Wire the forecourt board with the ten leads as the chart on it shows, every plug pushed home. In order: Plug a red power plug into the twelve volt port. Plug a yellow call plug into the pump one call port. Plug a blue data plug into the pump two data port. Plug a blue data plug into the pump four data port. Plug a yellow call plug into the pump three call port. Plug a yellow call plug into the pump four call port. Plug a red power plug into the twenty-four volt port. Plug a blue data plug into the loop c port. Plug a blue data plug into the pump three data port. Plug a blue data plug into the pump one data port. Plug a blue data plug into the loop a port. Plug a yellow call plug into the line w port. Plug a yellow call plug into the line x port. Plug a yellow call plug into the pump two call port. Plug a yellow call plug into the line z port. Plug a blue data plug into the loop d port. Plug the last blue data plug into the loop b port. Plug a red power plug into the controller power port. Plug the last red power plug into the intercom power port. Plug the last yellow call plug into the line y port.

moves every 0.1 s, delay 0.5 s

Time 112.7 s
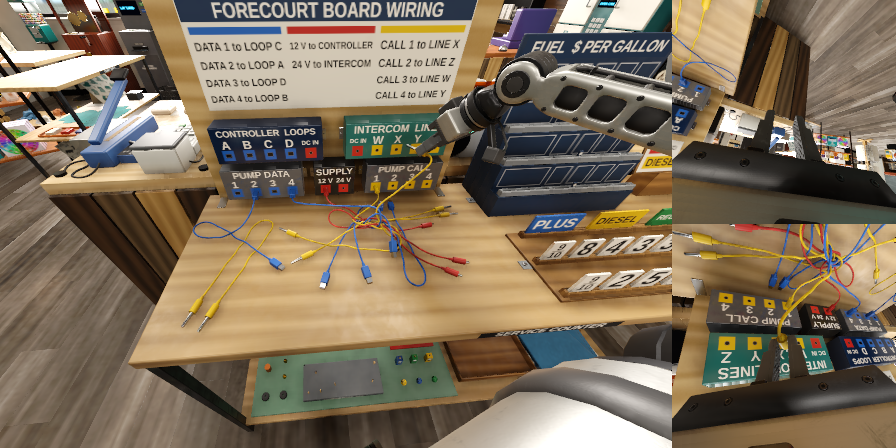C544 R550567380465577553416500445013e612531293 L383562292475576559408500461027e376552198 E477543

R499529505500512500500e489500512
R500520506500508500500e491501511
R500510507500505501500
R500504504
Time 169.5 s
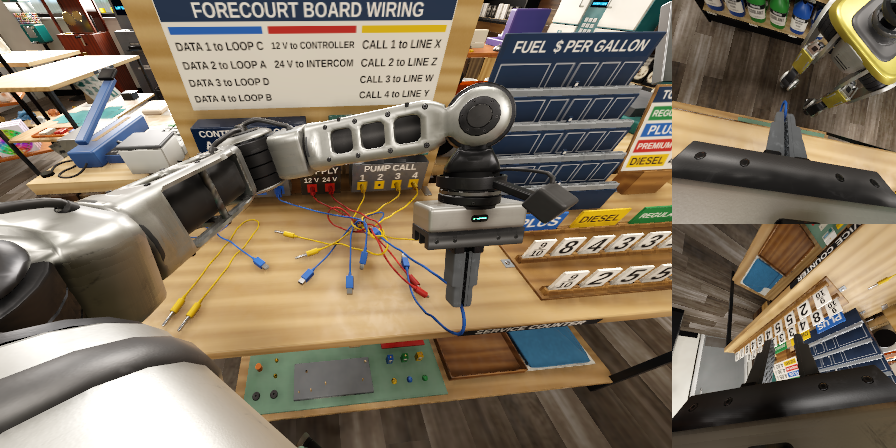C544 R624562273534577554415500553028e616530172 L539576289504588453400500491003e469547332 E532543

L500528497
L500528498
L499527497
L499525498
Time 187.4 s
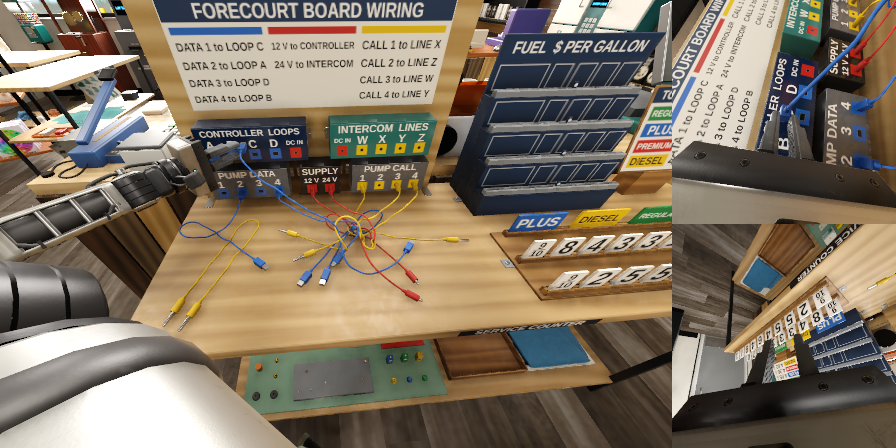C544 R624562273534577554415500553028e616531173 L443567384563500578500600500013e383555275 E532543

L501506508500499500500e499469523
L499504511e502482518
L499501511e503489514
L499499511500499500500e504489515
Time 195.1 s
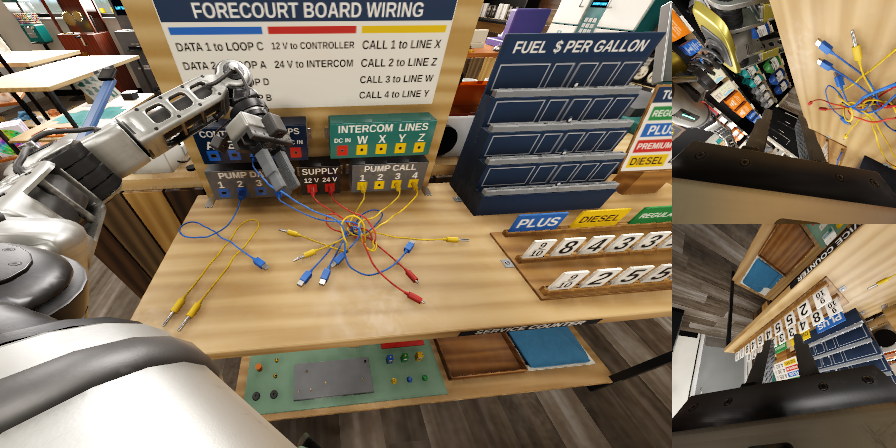C544 R624562273534577554415500553028e616530172 L479566341545562436545546576034e411546320 E532543

L508500499505517494500e513488508
L508500499504516493500e514491508
L509500499504516493500e514492507
L509500499504517493500e514488507
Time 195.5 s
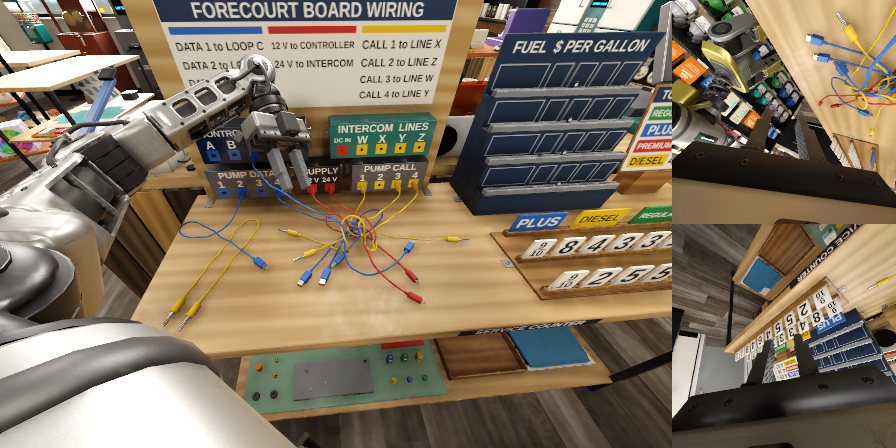C544 R624562273534577554415500553028e617531173 L482566341534565432564536568034e418546325 E532543

L509500499504517492500e514486507
L507500500503513493500e511491505
L503500500501506497500e505496502
hold
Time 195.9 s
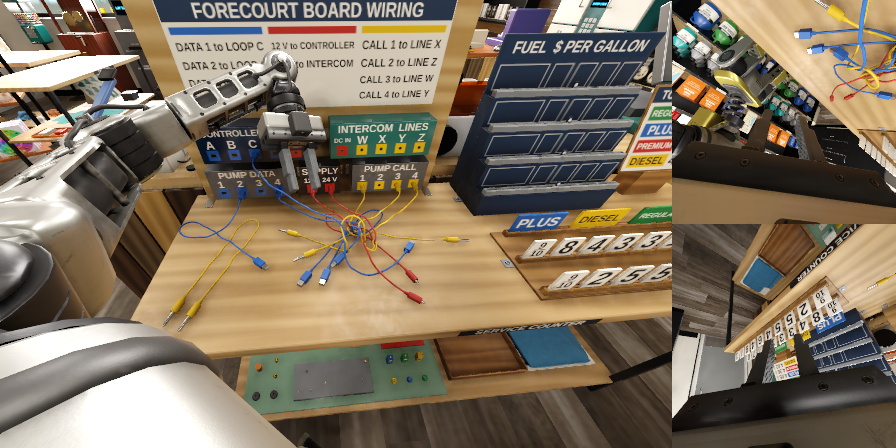C544 R624562273534577554415500553028e616530173 L486566341523567430583525551034e424541328 E532543

L500500500500500500500
hold
L502500500501503498500
L505501499501510495500e508493503
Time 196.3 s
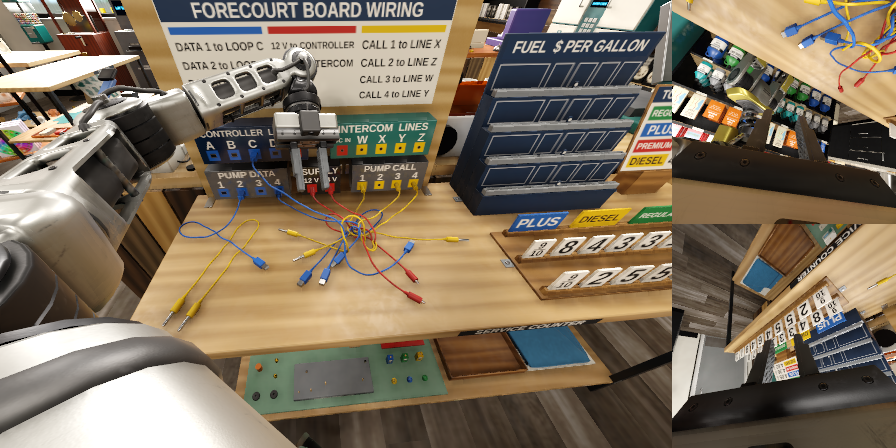C544 R624562273534577554415500553028e616530173 L490566340513569429595512530034e430537331 E532543

L507504499501514494500e512490504
L508508500501514494500e513496503
L506517500501511495500e511502503
L503529500501507496500e506504502
L501538500e503508501
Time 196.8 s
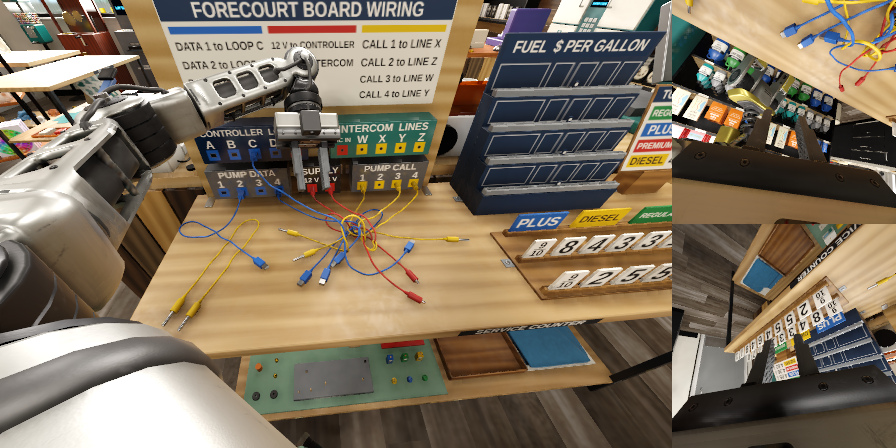C544 R624561273534577554415500553028e617530173 L490566340513569429595511528034e430536331 E532543

L501544500500501499500
L500547500
L500547499
L500544498
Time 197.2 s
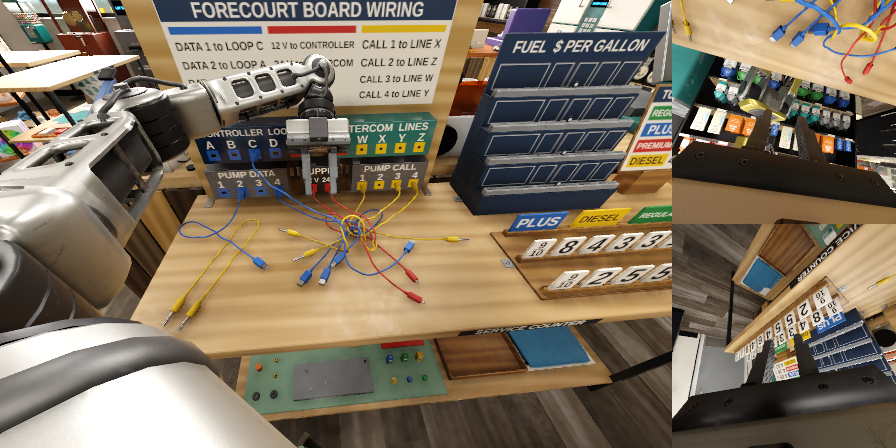C544 R624562273534577554415500553028e616530173 L493570340505570428600502508034e436535333 E532543

L500539497
L500530496
L500520495
L501511495
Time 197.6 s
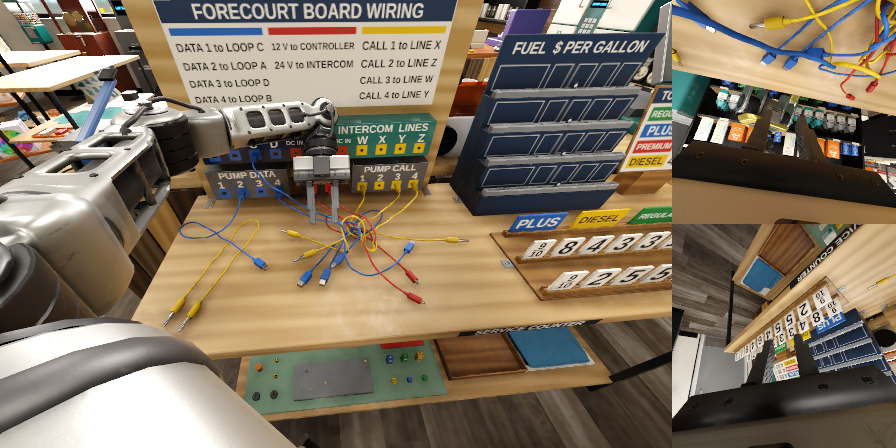C544 R624562273534577554415500553028e616531172 L494586340504569428600500505034e438541333 E532543

hold
L500501499
hold
hold
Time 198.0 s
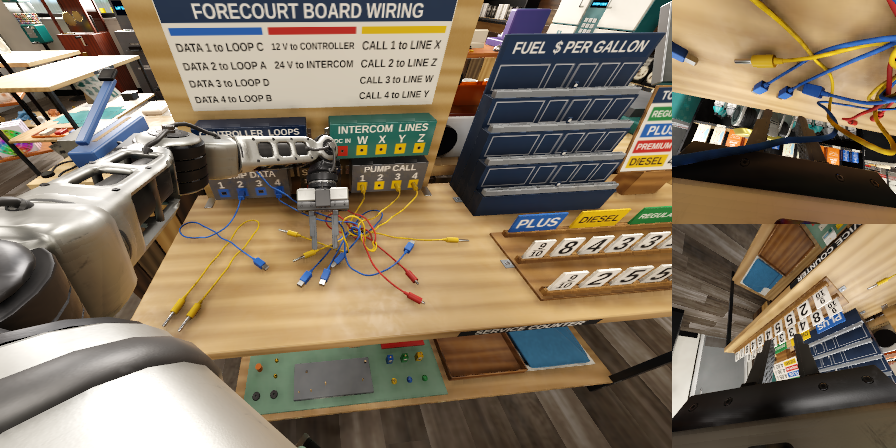C544 R624562273534577554415500553028e616531172 L494604339504569428600500505034e440548332 E532543

hold
hold
hold
L500500499
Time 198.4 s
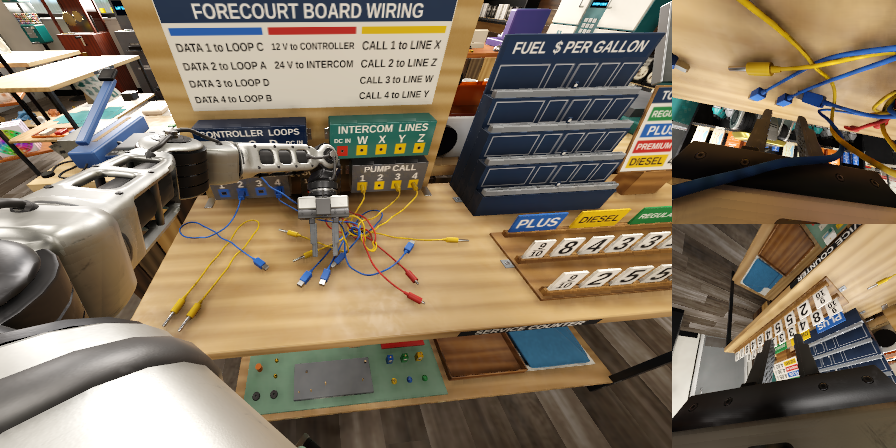C544 R624562273534577554415500553028e616531172 L494608337504570428600500505034e439549332 E532543

L500501498
L500504495
L501507491
L501510488500499500500
L501513487
L500514490
L500513494
L500510497
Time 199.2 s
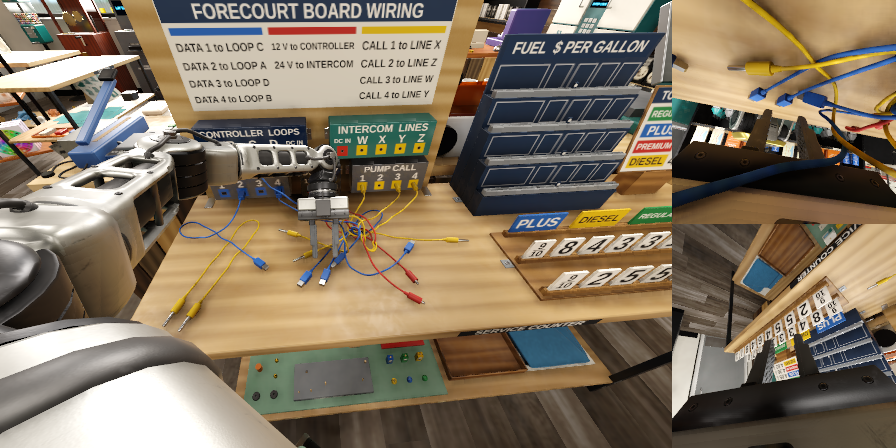C544 R624562273534577554415500553028e616531172 L494609336504570428600500506034e439549331 E532543

L501508499
L501504500
L500502500
hold
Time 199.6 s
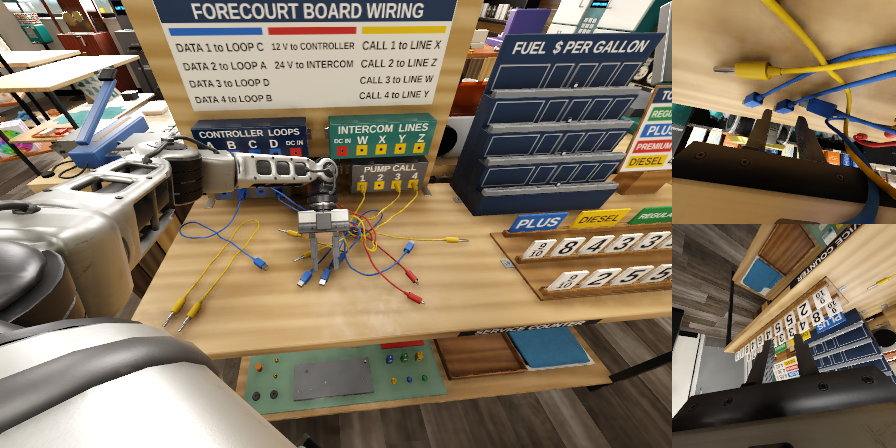C544 R624562273534577554415500553028e616531172 L494614331505570428600500506034e437551331 E532543

L500500500500500500466
hold
hold
hold
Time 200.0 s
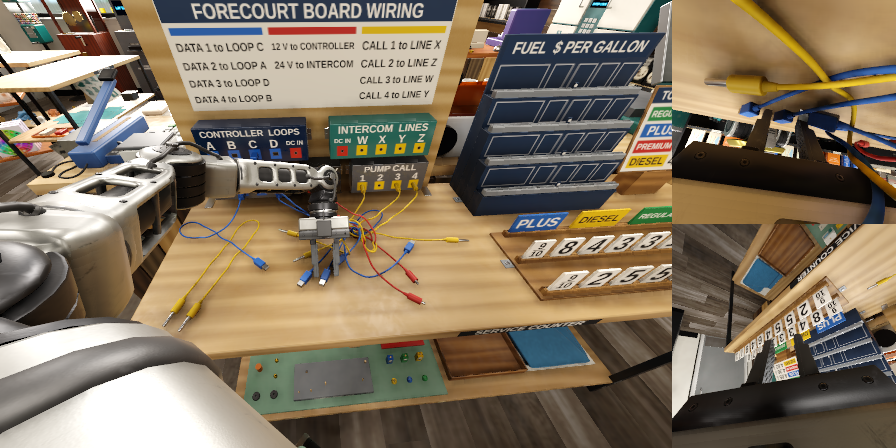C544 R624562273534577554415500553028e616531172 L494618330505570428600500506034e437553330 E532543

hold
hold
L500499499500499501500
L499498498500498501500
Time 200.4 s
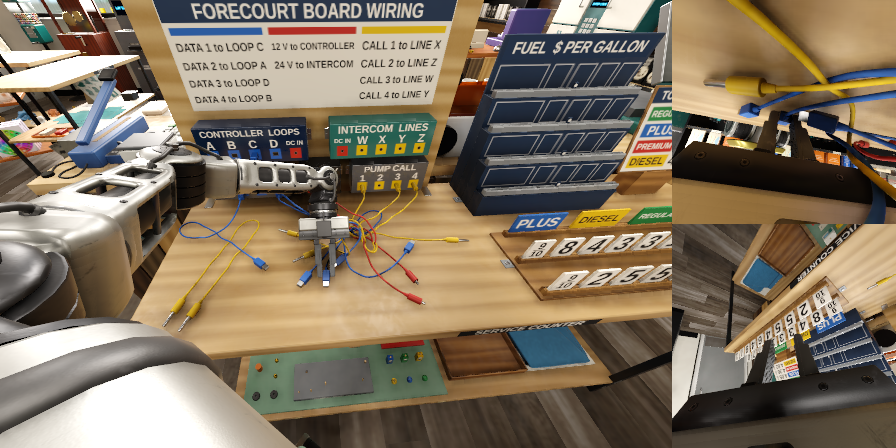C544 R624562273534577554415500553028e616531172 L494618330505570428600500506015e437553330 E532543

L499494495500495500500
L499490492500491499500
L497488491500487500500
L496488491499484500500
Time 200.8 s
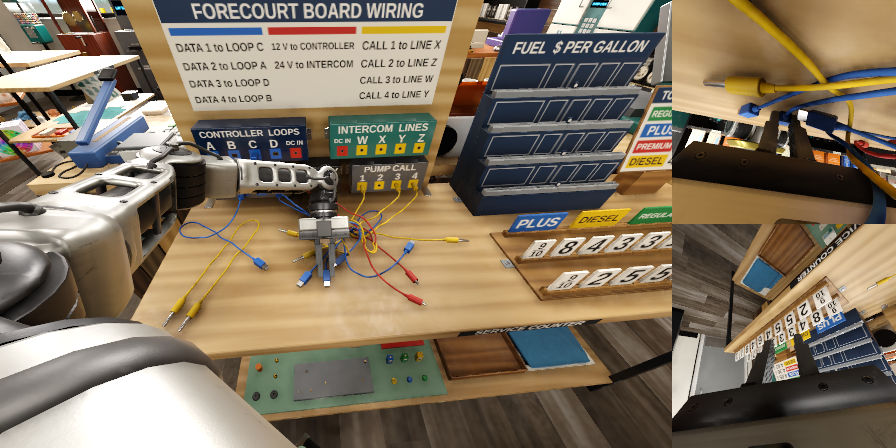C544 R624562273534577554415500553028e616531172 L494618330505570428600500506015e437553330 E532543

L496489493499482500500
L495491496500481500500
L495492497500481500500
L495492497500481500500
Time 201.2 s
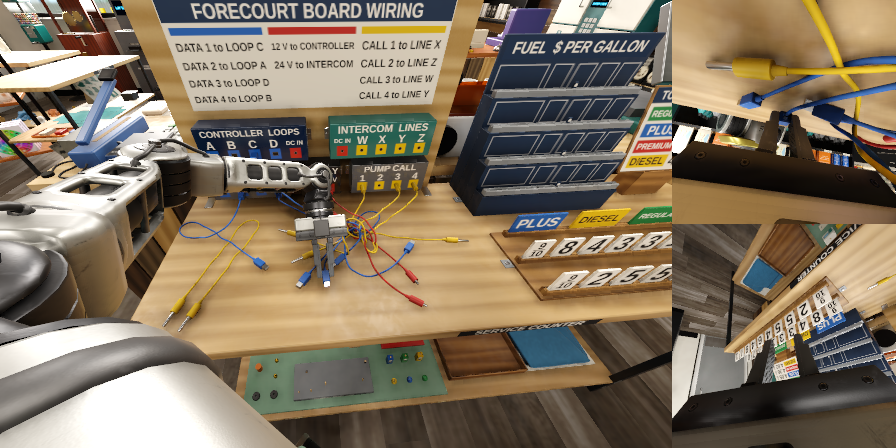C544 R624562273534577554415500553028e616531172 L494615328510570429599500514015e433551329 E532543

L495491497500481499500
L493490498499481499500
L489489499499481500500
L484489499500481500500
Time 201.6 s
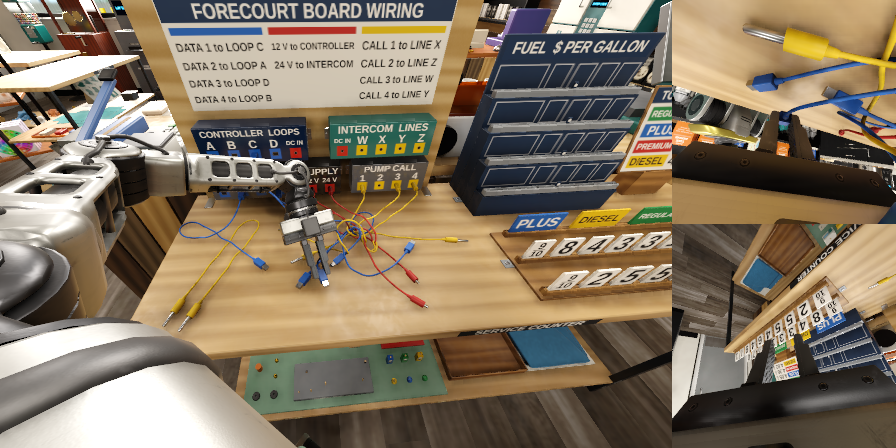C544 R624562273534577554415500553028e616531172 L492610325530570435590500543015e420548325 E532543

L479490498500482500500
L474491498500481499500
L472492498499481499500
L471493498499481500500
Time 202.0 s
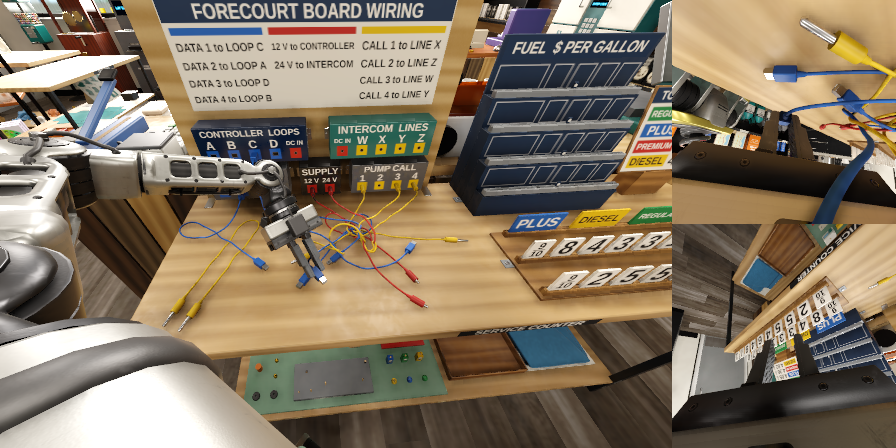C544 R624562273534577554415500553028e616531172 L489606324548569446575500567015e408544318 E532543

L471493498500480500500e477484461
L470493499500480499500
L470493499501480499500
L469493498501480500500
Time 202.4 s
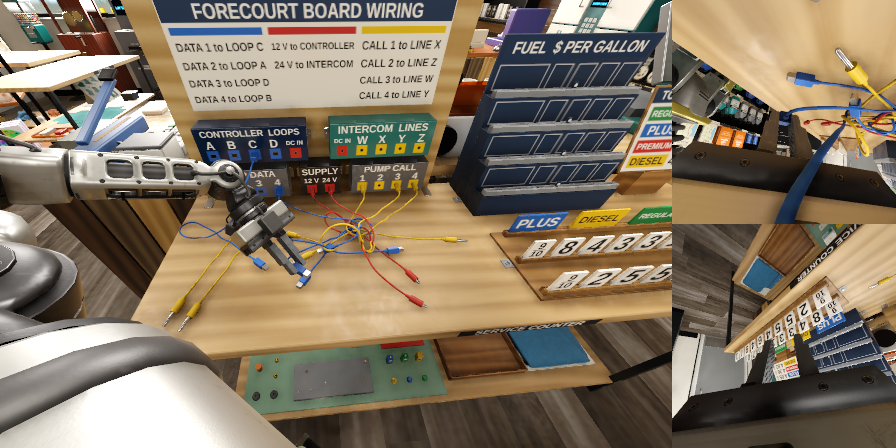C544 R624562273534577554415500553028e616531172 L481602324560569460556500583015e395537306 E532543

L469493498500479499500
L469493499500480499500
L470493500501480500500
L472494501501479500500
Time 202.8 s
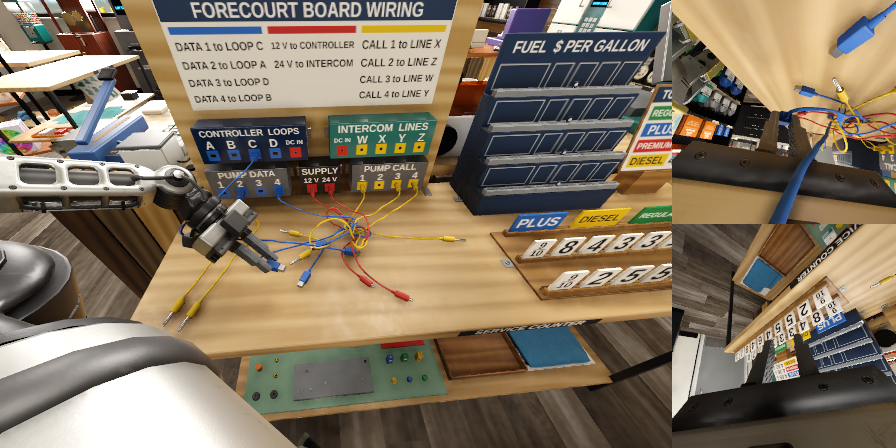C544 R624562273534577554415500553028e616531172 L467599324570568479528501596015e385529290 E532543

L477495506501479499500
L481496511501478499500
L487497517502478499500e500497483
L494499522501480499500
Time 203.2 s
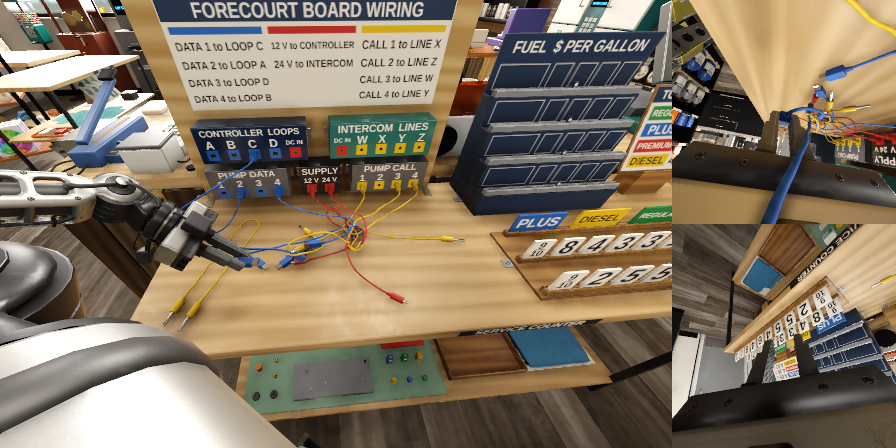C544 R624562273534577554415500553028e616530172 L454596323573568499500501600015e381522273 E532543

L497500525501481500500
L497500526501481500500
L497500526501480499500
L497500526500480499500
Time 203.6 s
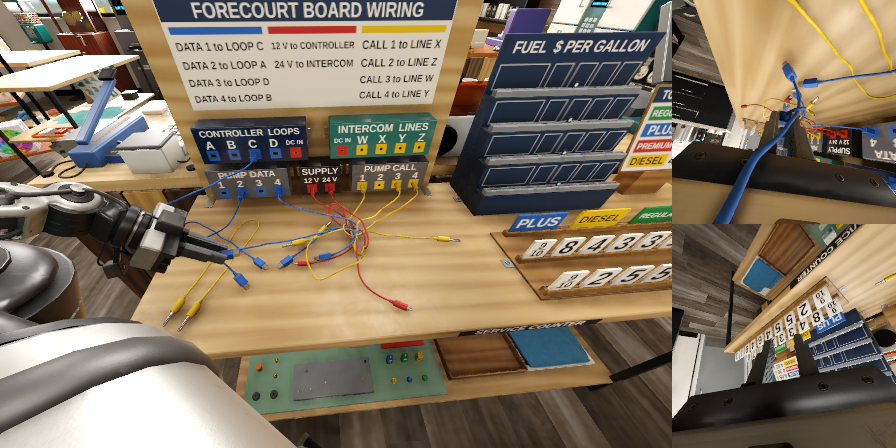C544 R624562273534577554415500553028e617531173 L445593327571567521470501596015e381518261 E532543

L498500525500481500500
L498500525501482500500
L498500525501481500500
L497500525501481500500
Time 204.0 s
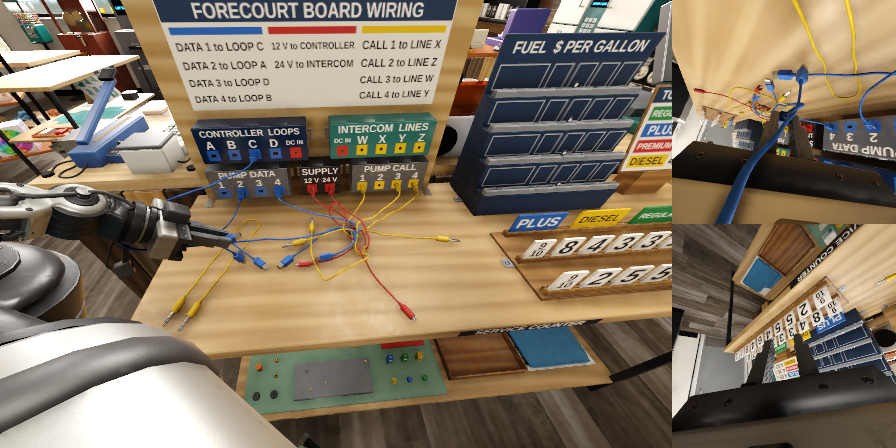C544 R624562273534577554415500553028e616531173 L444593338562567541444500583015e381516262 E532543

L497500525501481500500
L497500525501481499500
L497500525501481500500
L497500525501481500500e513500527
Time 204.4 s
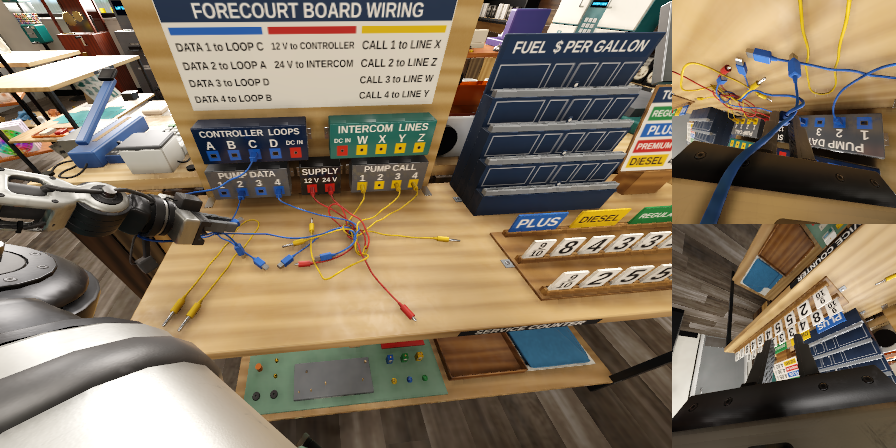C544 R624562273534577554415500553028e616531173 L443593349548566558423500564015e384509272 E532543

L497500525500481500500e511505525
L498500525500481500500e506512521
L499499524501482500500e504519519
L500500523501483500500e500526516
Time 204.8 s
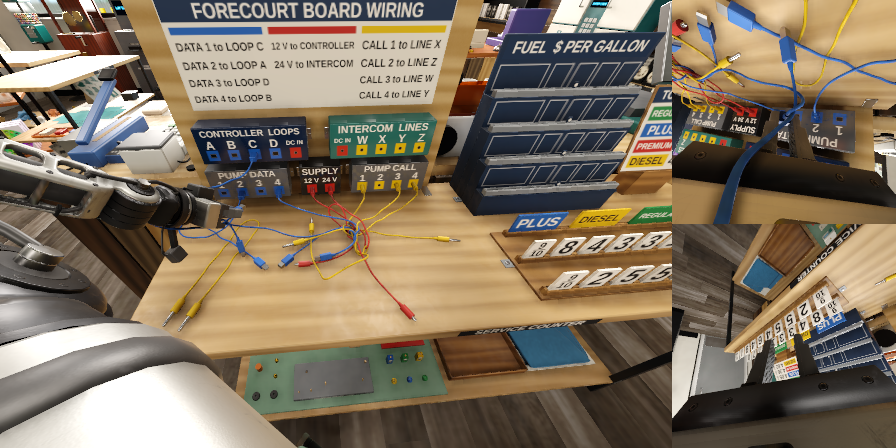C544 R624562273534577554415500553028e616531172 L442594359530565570408501539015e390504286 E532543

L505500521501486500500
L510500519500490500500
L512500517500495500500
L512500515501498500500
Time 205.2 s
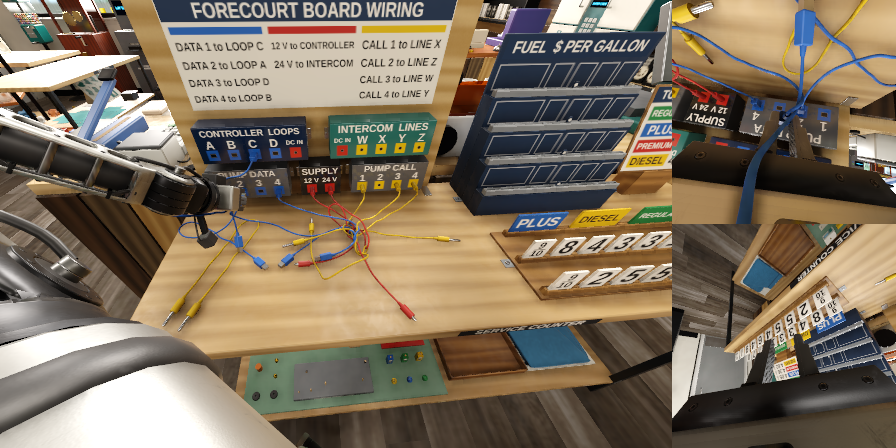C544 R624562273534577554415500553028e616530173 L441593370509565576401500511015e394507297 E532543

L509500512501499500500
L505500509
L502500506
L501500503
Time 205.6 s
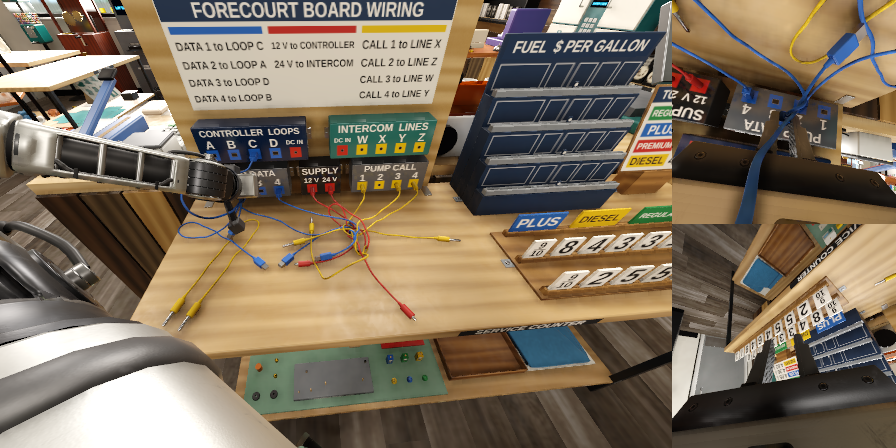C544 R624562273534577554415500553028e616530172 L443594379494565576400500492015e393521303 E532543

hold
hold
L500500500
hold
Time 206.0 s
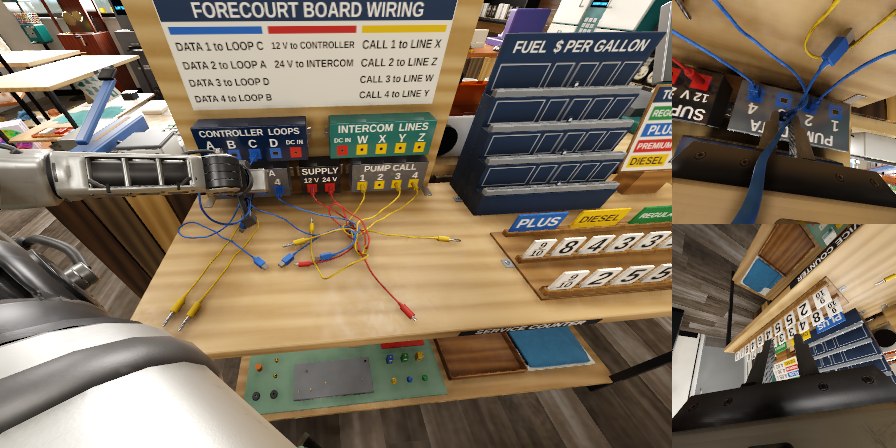C544 R624562273534577554415500553028e616530172 L447594384493564576400500491015e393537303 E532543

hold
hold
L500501500
L500503500
L500508501499500500500
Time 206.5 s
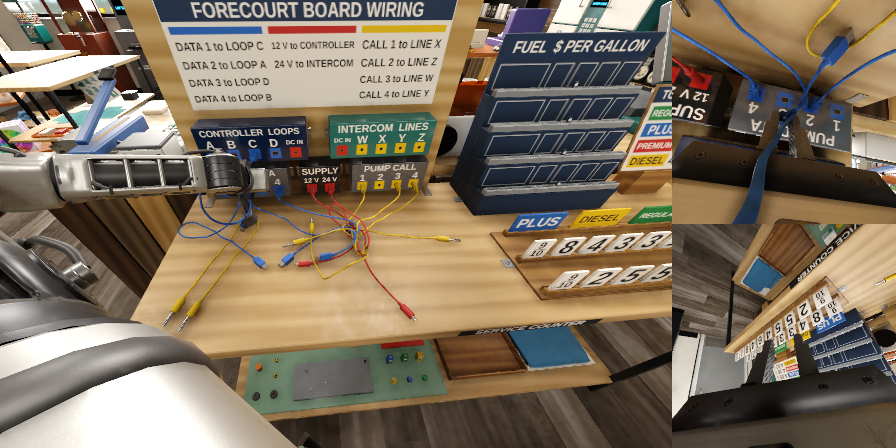C544 R624562273534577554415500553028e616530173 L447594384493564576400500491015e393539303 E532543

L500513502
L500517504
L499520505
L499518506499501500500
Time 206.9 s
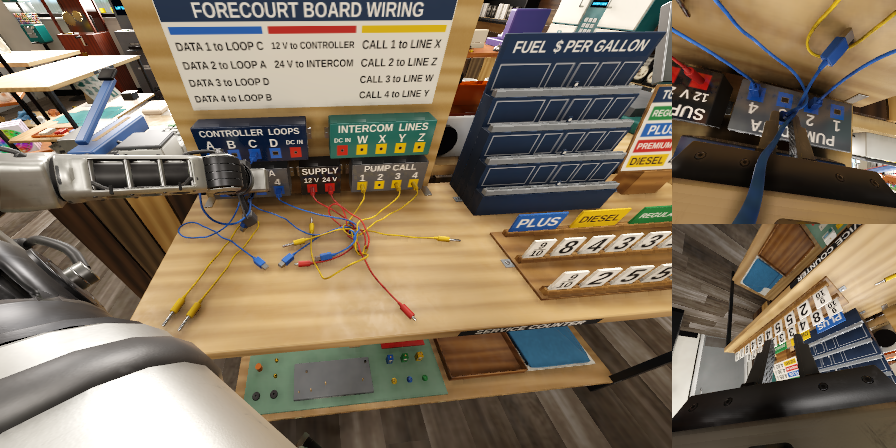C544 R624562273534577554415500553028e616530173 L447594384493564576400500491015e393539303 E532543

L499512507
L500506507
L500503507
L499501507
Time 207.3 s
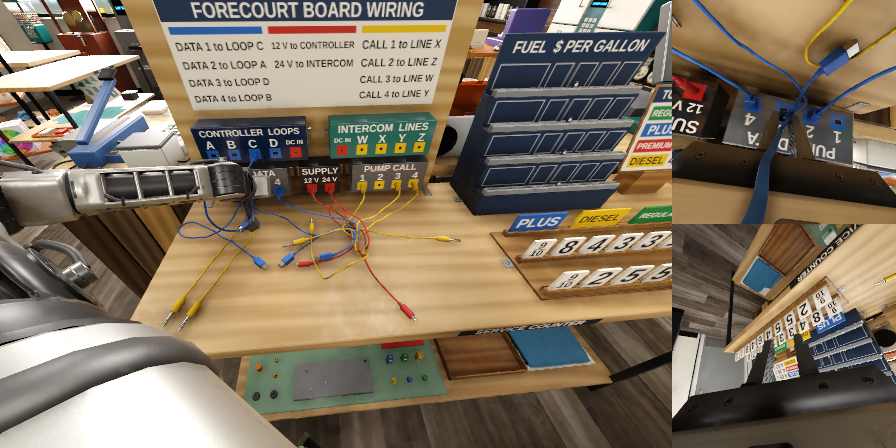C544 R624562273534577554415500553028e616530173 L447600386494565576400500491015e394545303 E532543

L499500506
L500500505
hold
hold
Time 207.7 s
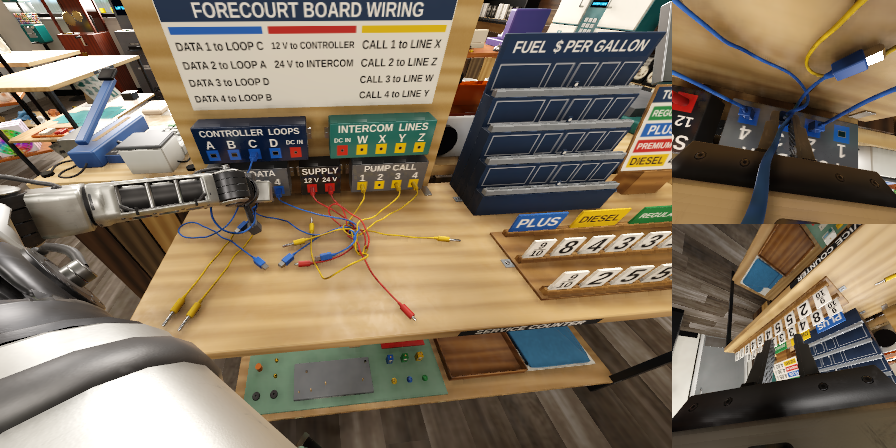C544 R624562273534577554415500553028e616530173 L446605389494565575400500492015e395551303 E532543

hold
hold
L500500503
L500500506501500500500
